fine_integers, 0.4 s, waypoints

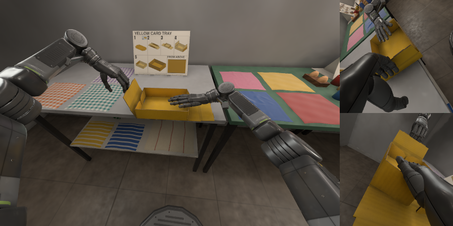R 595 -19 834, -14 47 -87, 5 88 46, 28, tips 56 104 74, 26 140 101, 4 153 102, -18 145 97, -40 123 85. L 603 321 956, 0 0 -100, -2 100 0, 57, tips 15 -11 124, 21 -83 125, 4 -83 125, -13 -84 122, -27 -85 109. Base. Head 6 36. Camera 161 11 1267, 70 9 -71, 10 -99 -2
59507,-1865,83449,-244,-29031,-7195,2773,5576,10411,7412,2627,14036,10090,388,15333,10223,-1791,14460,9744,-3979,12261,8547,60329,32142,95622,-291,31374,-2,5688,1505,-1116,12403,2097,-8315,12523,392,-8293,12496,-1273,-8385,12161,-2715,-8529,10915,0,0,0,1064,6272

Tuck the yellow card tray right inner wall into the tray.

59497,-1871,82642,-263,-28909,-7132,2844,5655,10314,7520,2657,14354,9669,390,15330,10228,-1785,14474,9729,-3969,12288,8515,60473,28728,96727,-386,31448,-9,5702,1513,-1105,12402,2094,-8309,12570,392,-8383,12597,-1278,-8453,12165,-2722,-8548,10938,-5,3,6,1066,6272
